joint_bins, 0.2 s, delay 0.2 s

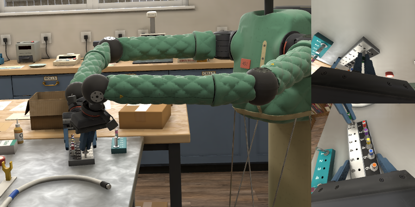R joints 93 28 -104 77 -68 35 -24, 998 0 20, 33 62 -71, 88 -47 0, 80. L joints 85 23 -78 53 101 -81 -60, 1050 127 56, 2 -42 -91, 100 3 0, 8. Torso joints 570. Camera 1785 1500 511, -58 -79 -21, -80 60 -4

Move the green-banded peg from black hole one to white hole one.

128 128 128 128 128 128 128 162 128 128 128 128 128 128 128 0 128
